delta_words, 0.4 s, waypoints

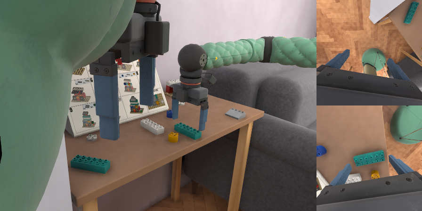R 108 325 769, 1 100 0, 66 0 -75, 110. L -33 118 310, 0 100 0, 30 0 95, 110. Base. Camera 1113, 1 34 94, 100 -3 0

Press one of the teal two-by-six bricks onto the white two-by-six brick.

R down 27 tipaway 0 L right 0 B500500500
